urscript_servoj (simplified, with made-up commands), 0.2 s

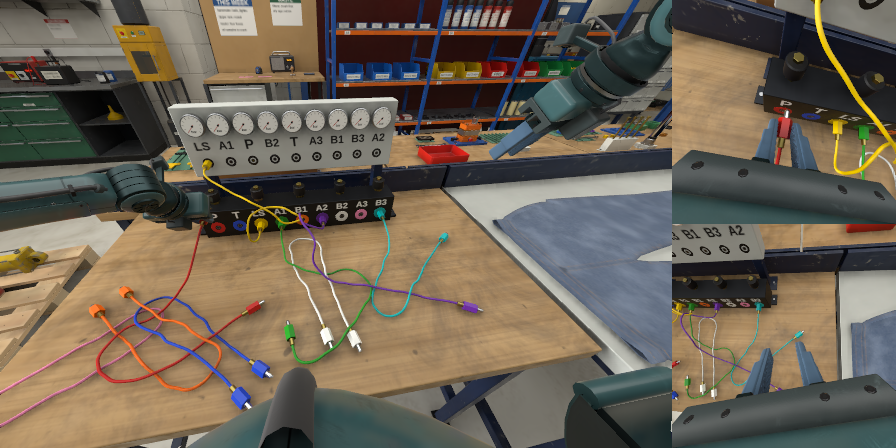R joints 116 78 -83 107 96 -89 16, 459 -372 301, 51 13 -85, 25 -97 1, 32. L joints 107 50 -115 102 62 -53 64, 597 249 110, 64 -1 -77, -1 -100 1, 18. Torso joints 332. Base. Camera 114 -13 451, 77 -11 -63, -15 -99 0
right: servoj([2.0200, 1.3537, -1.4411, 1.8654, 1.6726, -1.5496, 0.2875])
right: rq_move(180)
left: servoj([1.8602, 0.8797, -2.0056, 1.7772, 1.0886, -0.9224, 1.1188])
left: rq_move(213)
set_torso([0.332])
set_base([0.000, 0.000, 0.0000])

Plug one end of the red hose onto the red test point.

right: servoj([2.0190, 1.3550, -1.4416, 1.8670, 1.6723, -1.5483, 0.2878])
left: servoj([1.7766, 0.8514, -2.0294, 1.7345, 1.0000, -0.8578, 1.1781])
left: rq_move(255)
